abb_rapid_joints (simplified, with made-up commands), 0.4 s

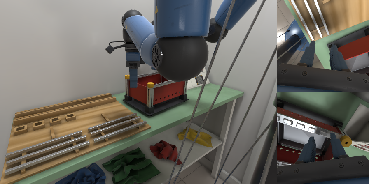R joints -15 27 74 0 -101 154, 578 -78 184, 0 0 -100, 66 -75 -1, 38. L joints -9 -13 124 0 -111 -108, 342 174 184, 0 0 -100, 89 -45 0, 38. Torso joints 845. Base. Camera -184 419 362, 84 -42 -35, -45 -89 0
T_ROB_R: MoveAbsJ [-15.4,27.0,74.1,0.3,-101.2,153.8], v10, fine, tool0;
T_ROB_R: g_MoveTo 38.5;
T_ROB_L: MoveAbsJ [-9.0,-13.0,124.1,0.1,-111.1,-107.5], v10, fine, tool0;
T_ROB_L: g_MoveTo 38.4;
Set_torso [845.0];
Set_base [0.0,0.0,0.0];

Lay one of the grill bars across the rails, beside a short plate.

T_ROB_R: MoveAbsJ [-15.3,27.2,73.8,0.3,-101.1,153.7], v300, fine, tool0;
T_ROB_L: MoveAbsJ [-9.1,-12.8,123.9,0.1,-111.1,-107.5], v200, fine, tool0;
Set_base [-9.9,-2.6,8.5];
